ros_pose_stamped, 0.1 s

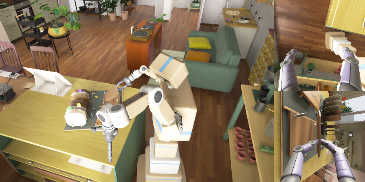R 443 -427 139, 79 42 -45, 47 5 88, 0, tips 0 -7 145, 0 7 146. L 339 424 442, 0 0 -100, 0 -100 0, 126, tips 0 75 146, 0 -74 147. Base. Camera 182 969 1241, 4 -78 -63, -100 -4 -1
right_pose: {position: {x: 0.4426, y: -0.4266, z: 0.1392}, orientation: {x: 0.501, y: 0.687, z: 0.473, w: 0.231}}
right_gripper: {position: 0.0000}
right_thumb: {thumb_x: 0.0000, thumb_y: -0.0065, thumb_z: 0.1448}
right_index: {index_x: 0.0000, index_y: 0.0071, index_z: 0.1459}
left_pose: {position: {x: 0.3389, y: 0.4243, z: 0.4422}, orientation: {x: 1.000, y: 0.000, z: -0.001, w: 0.000}}
left_gripper: {position: 0.1261}
left_thumb: {thumb_x: 0.0000, thumb_y: 0.0745, thumb_z: 0.1460}
left_index: {index_x: 0.0000, index_y: -0.0741, index_z: 0.1465}
base: {forward: 0.0000, left: 0.0000, turn_left: 0.000}

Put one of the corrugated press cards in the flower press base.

right_pose: {position: {x: 0.4433, y: -0.4266, z: 0.1153}, orientation: {x: 0.504, y: 0.686, z: 0.471, w: 0.231}}
right_gripper: {position: 0.0002}
right_thumb: {thumb_x: 0.0000, thumb_y: 0.0185, thumb_z: 0.1297}
right_index: {index_x: 0.0000, index_y: -0.0293, index_z: 0.1186}
left_pose: {position: {x: 0.3392, y: 0.4245, z: 0.4421}, orientation: {x: 1.000, y: 0.000, z: -0.001, w: 0.000}}
base: {forward: 0.0000, left: 0.0002, turn_left: 0.000}
